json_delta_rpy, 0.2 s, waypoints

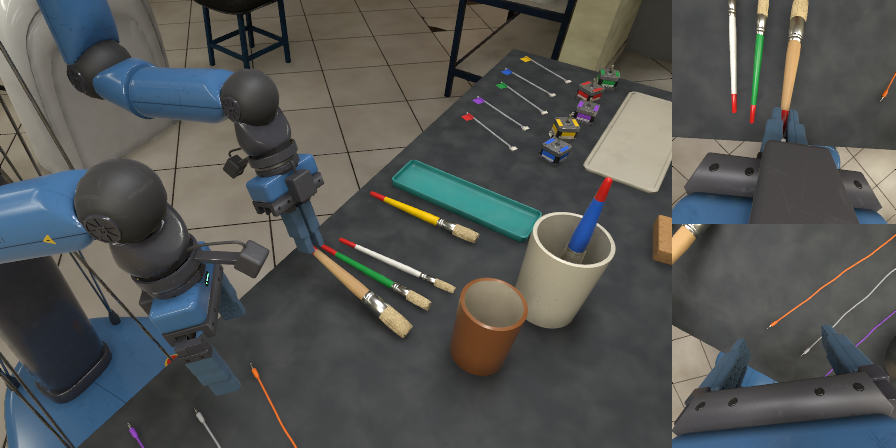R 541 -35 97, 26 11 -96, 57 -82 7, 94. L 516 179 64, 42 -9 -90, -20 -98 1, 9. Camera 814 -255 606, -36 62 -69, 87 50 0

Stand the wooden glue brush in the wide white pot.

{"right": {"position": {"x": -0.1, "y": -0.1, "z": 0.1}}, "left": {"position": {"x": 18.6, "y": -3.1, "z": 48.7}, "rotation": {"roll": -0.8, "pitch": -4.1, "yaw": 0.0}, "grip": 0.09}}
